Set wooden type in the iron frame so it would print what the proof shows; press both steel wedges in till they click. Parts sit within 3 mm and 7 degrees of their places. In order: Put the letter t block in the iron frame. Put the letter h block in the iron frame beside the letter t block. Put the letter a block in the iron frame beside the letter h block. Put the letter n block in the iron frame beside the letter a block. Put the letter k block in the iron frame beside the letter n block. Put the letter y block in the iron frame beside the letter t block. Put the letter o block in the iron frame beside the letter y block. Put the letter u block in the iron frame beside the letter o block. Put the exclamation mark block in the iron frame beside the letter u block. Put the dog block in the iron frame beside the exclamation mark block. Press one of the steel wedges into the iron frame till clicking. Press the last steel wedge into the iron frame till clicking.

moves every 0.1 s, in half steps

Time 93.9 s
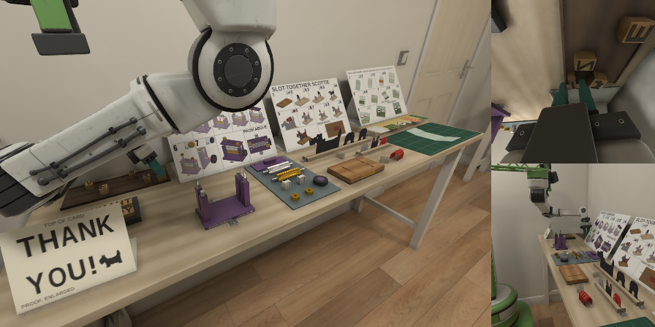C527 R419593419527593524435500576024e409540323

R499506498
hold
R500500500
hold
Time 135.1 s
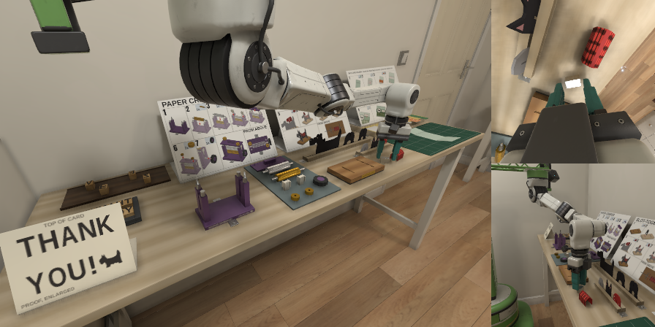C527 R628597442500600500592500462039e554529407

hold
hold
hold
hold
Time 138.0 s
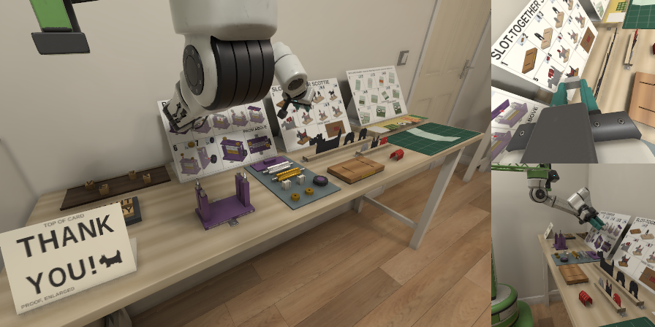C527 R547548458534557575585515449028e447539414

R368498494508492529500e407464446
R369500490502492531500e410458443
R367500484498492532500e417452439
R368504478490492534500e423446438
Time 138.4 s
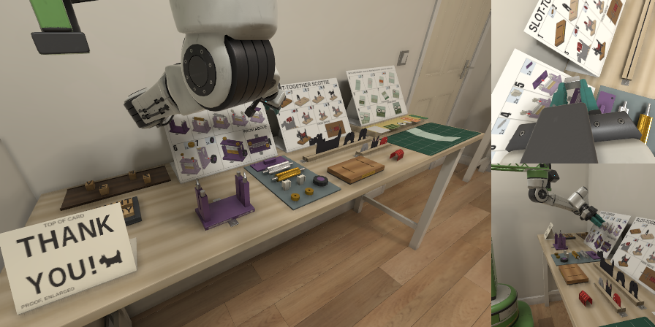C527 R518548455517560578582535455028e427530401

R369504473482492534500e431440436
R369504469475494531500e435436428
R370504463471494531500
R373502458470496529500
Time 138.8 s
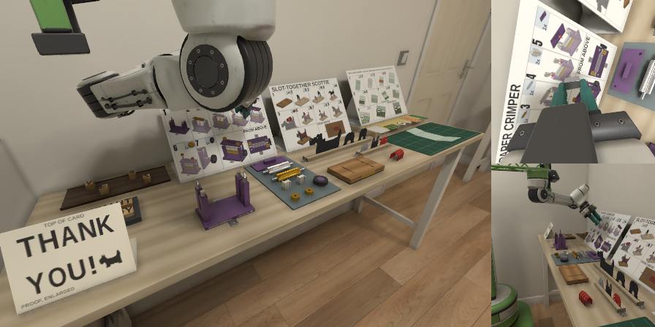C527 R493550449501572570575546452028e412518385

R375502453472498526500
R376502448477498523500
R380500445481498522500e466494391
R381500443480498520500e477520390
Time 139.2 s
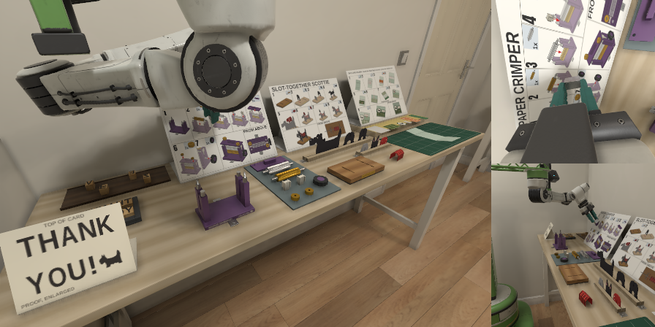C527 R463550437483582554566550444028e403512362

R384502438480500520500e484526386
R387502433482500519500e492514386
R388500431485500521500e497506381
R390500428487500520500e507502380
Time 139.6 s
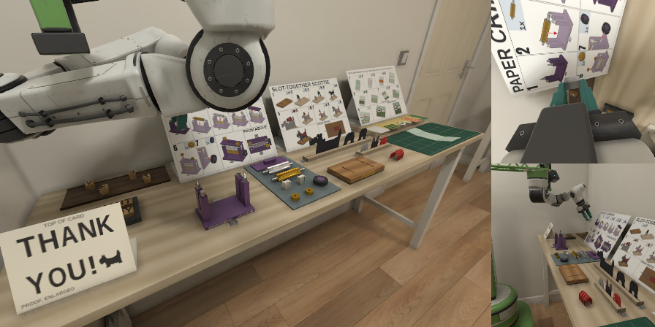C527 R438551423471586543559551437028e401516337

R392502423489500522500e517504377
R396504420490500523500e526504381
R399502417488500526500e533508385
R400504415485500523500e539496390
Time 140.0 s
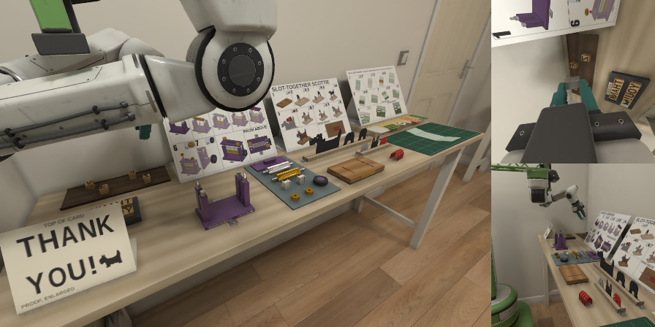C527 R415551406457583536549555433028e406517310

R404508412482500517500e541482400
R409512407477500506500e543474412
R414516403474500495500e542486426
R420528403471502485500e538500440
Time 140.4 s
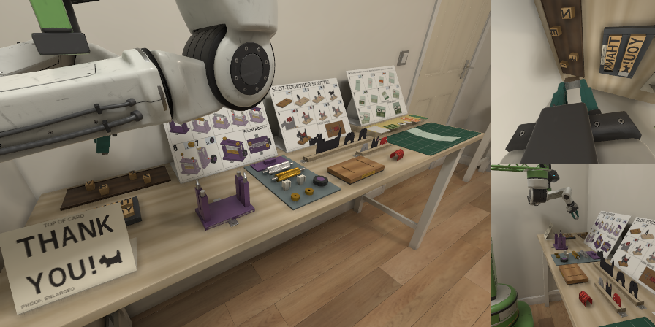C527 R395554386453585522546545424028e415514291

R427540406472504474500
R443564420477504467500
R462590438480504464500
R484604465483506461500
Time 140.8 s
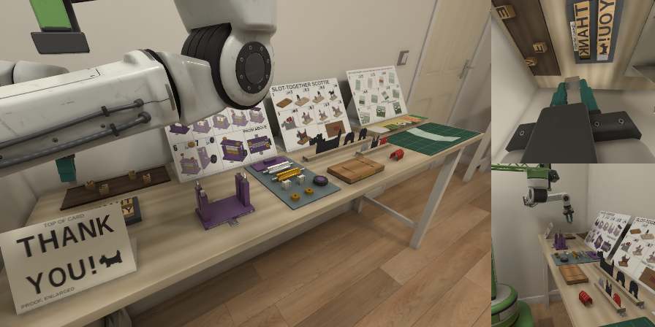C527 R383565370471595509551523417028e420517285

R500602484487506460500
R507582494492506469500
R506556498495504481500
R504534501497502490500
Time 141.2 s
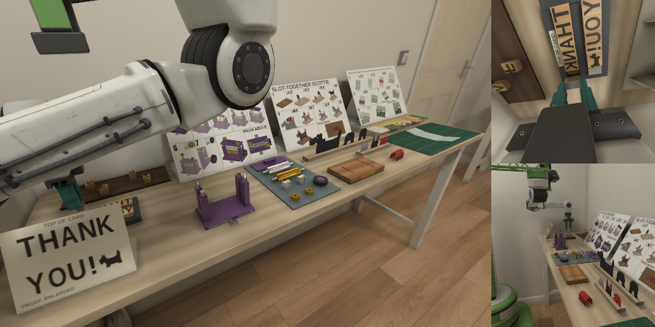C527 R383586366498600501550502413028e418526290

R502520501
R502508499
hold
R500498500
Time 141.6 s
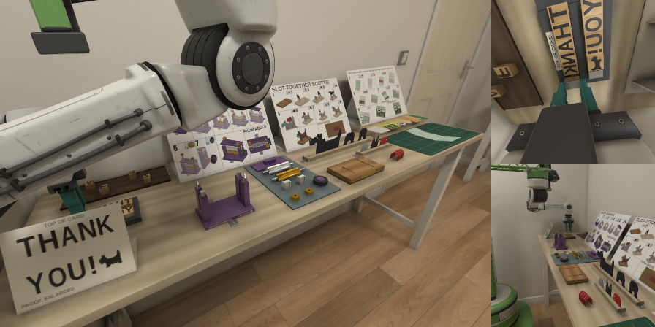C527 R383589366499600500550501413028e418527291

hold
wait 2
R500504500507500502500
R500510500511500503500e516510481
R502512501512500505500
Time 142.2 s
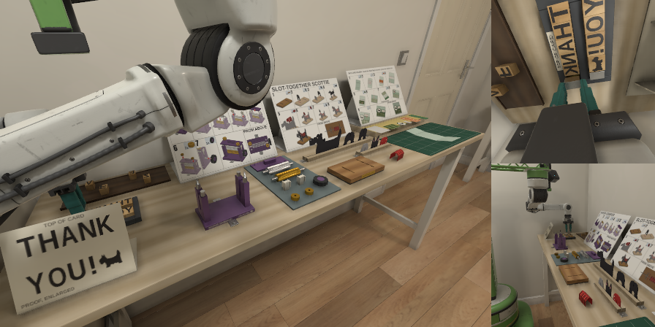C527 R383591366498600505550505413028e420529289

R504508501510500506500
R504508501507500504500
R502510499505500503500
R501508498502500501500
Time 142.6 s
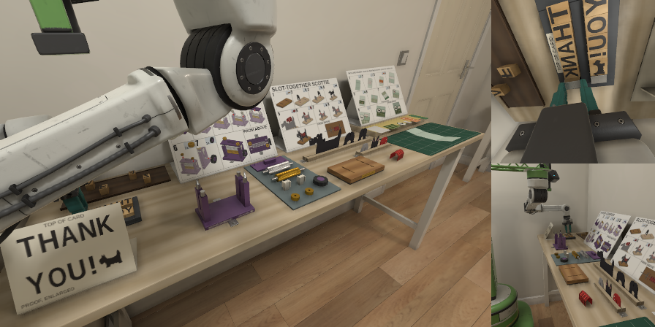C527 R383592366495599510549511414028e423531286

R503504497
R501506498495500497500
R500510500490500492500
R499512502485500492500
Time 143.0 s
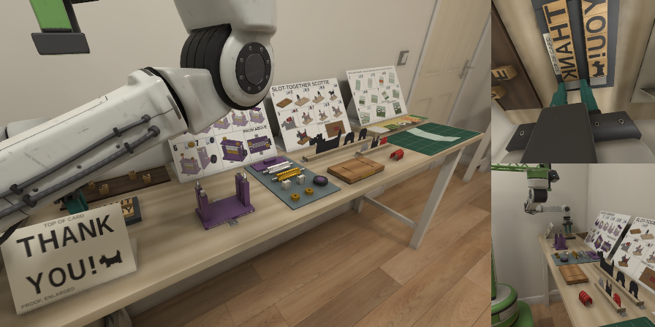C527 R384594366496600508549509414028e422531288

R499512502486500493500
R501506502493500496500
R501504502
hold
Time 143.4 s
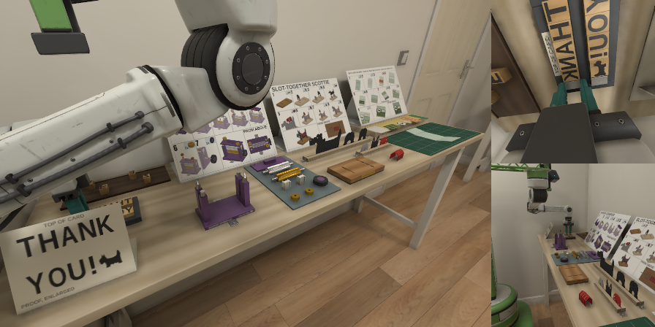C527 R383596366500600501550500413028e419530292

hold
R500510500
R500516500498502501500
R500520500
R501522502
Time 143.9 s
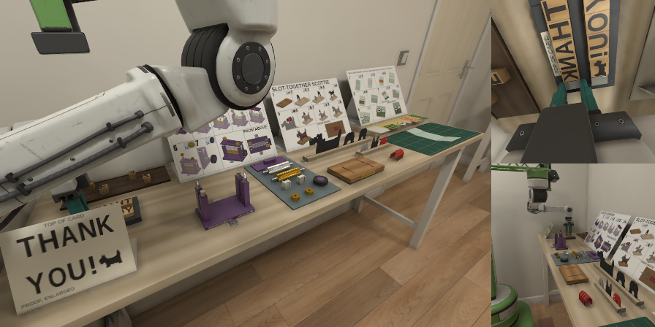C527 R383596366501600500549499413028e418530292

hold
hold
R502510501501500502500
R502502501
hold
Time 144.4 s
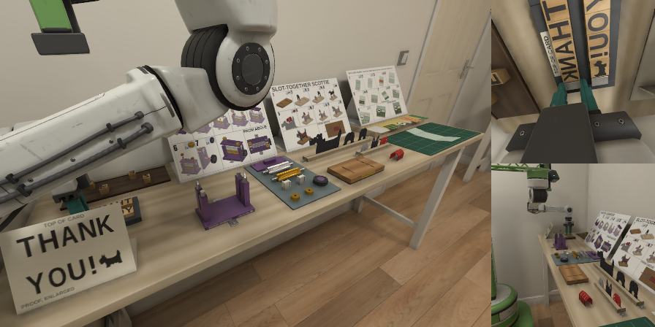C527 R383596366500600500549500413028e418530292

R502500501
hold
hold
R501500502500500500510
R501500502500500500508
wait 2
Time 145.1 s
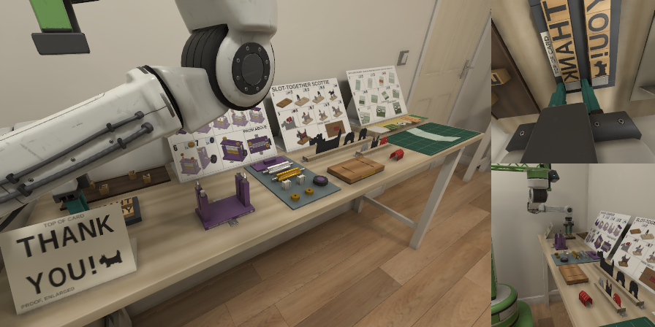C527 R383596366500600499549499413033e418530292

hold
hold
hold
hold
R500490500
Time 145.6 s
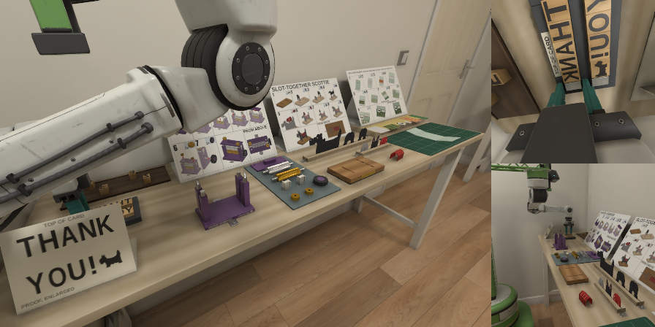C527 R383596366500600500549500413036e418530292

R500480500500500500464
R500480500
R500486500502500501500
hold
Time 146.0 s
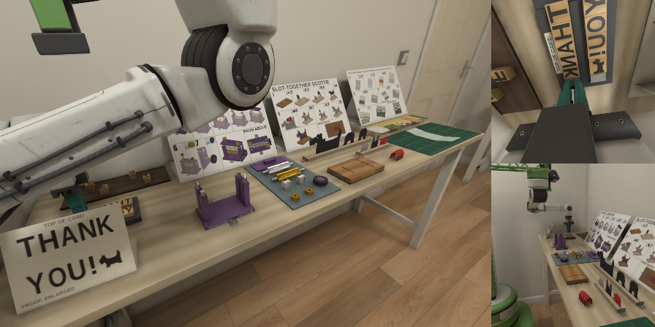C527 R383593366500600501549501413005e418529292

R500500500
R501506502
R500508500
R500510500
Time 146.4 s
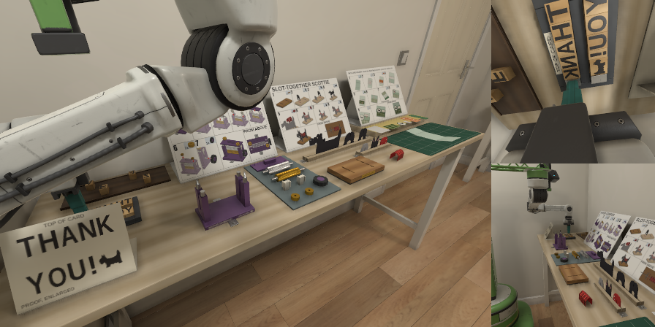C527 R383594366500600501549501413000e419530292

R500508500
R500504500
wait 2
R502510499
R502516499498500499500
R502522499
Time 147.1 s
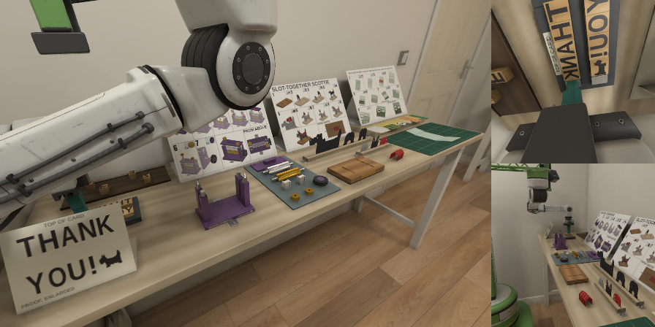C527 R383595367500600500549500413000e418530292

R501526498
hold
hold
R502518499
R502508499
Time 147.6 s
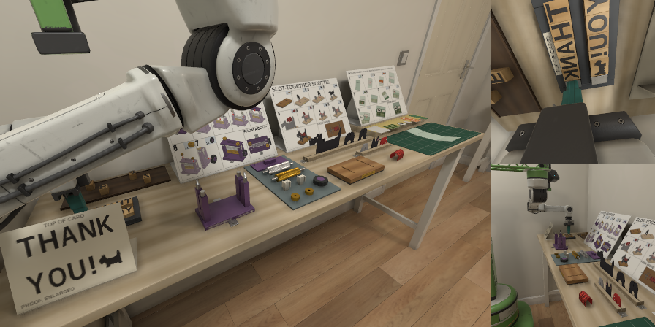C527 R383595367500600500549500413000e418530292

hold
R502506499
Re499494498
hold
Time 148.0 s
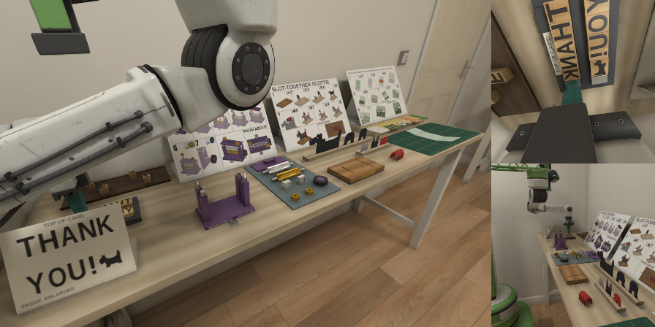C527 R383595367500600500549500413000e418530292

hold
R500500500
R500494500
R500488500
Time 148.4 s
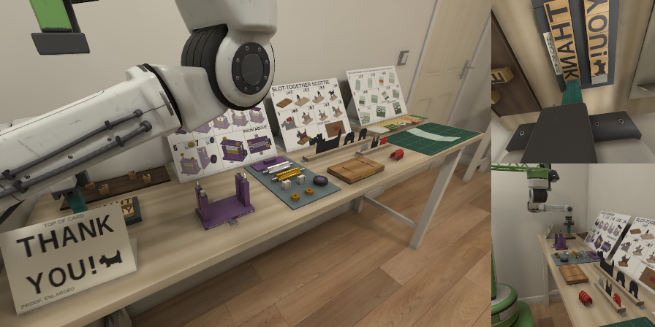C527 R383594367500600500549499413000e418529292

R500482500500502500540
R502470499501512502540
R508452500503526505540
R520432499508542514540
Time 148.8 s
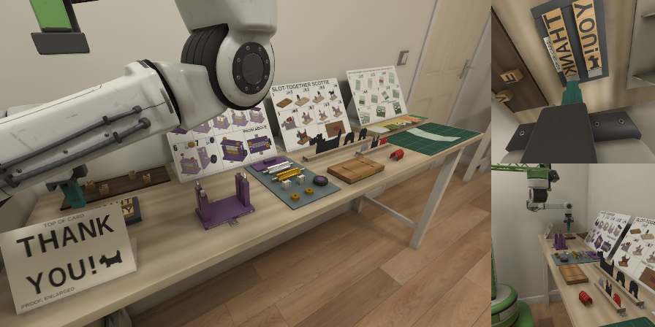C527 R384586366497600502537503407001e418525291

R532418497511552524540
R545418496513558534540
R551426499513558540540e553466428
R555436498510556545540
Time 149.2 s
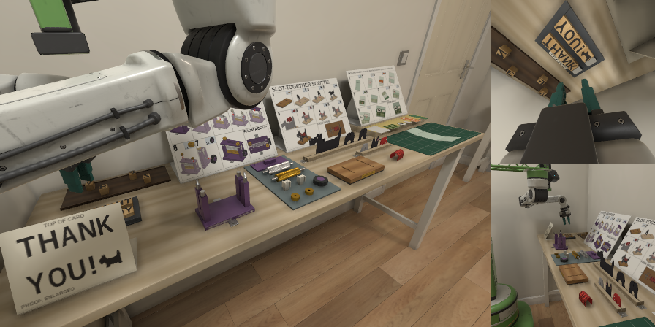C527 R394569366474595517492515401037e426517277

R555446498507556548540
R549458497502554545540
R539470498494550539540
R522482498491538527534
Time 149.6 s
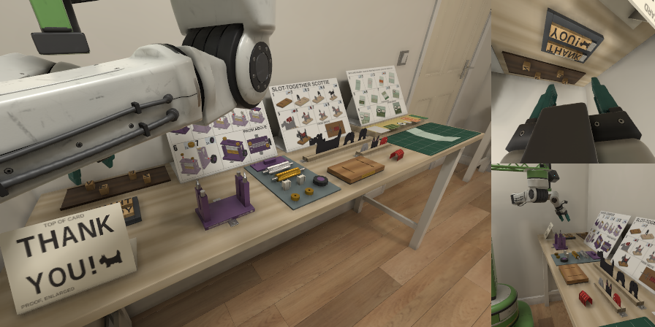C527 R404560365454584530452505413073e439513266

R510492499492526515500
R504498499495514505500
hold
R500500500500500500500
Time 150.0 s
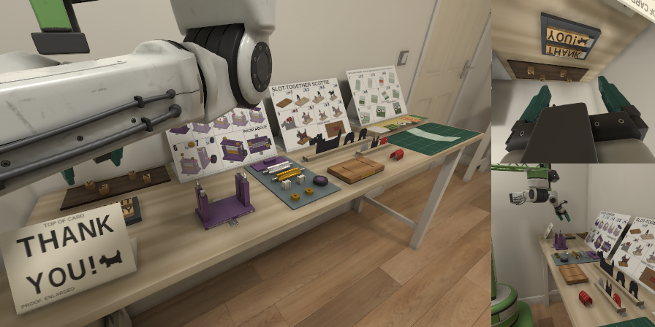C527 R404560365453583532444500417094e441511264

hold
hold
hold
hold
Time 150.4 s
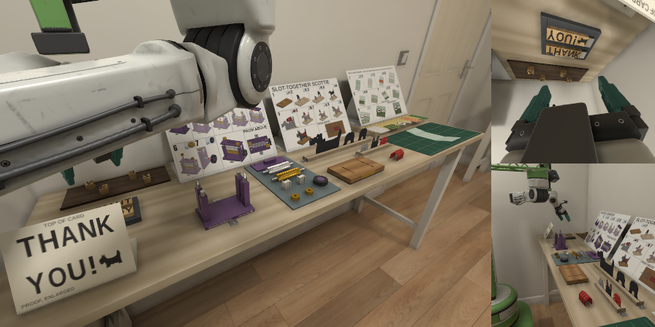C527 R404560365453583532444500417094e441511264

hold
hold
hold
hold
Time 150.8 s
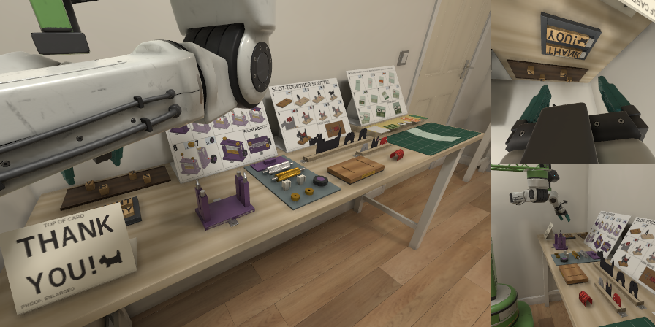C527 R404560365453583532444500417094e441511264

done
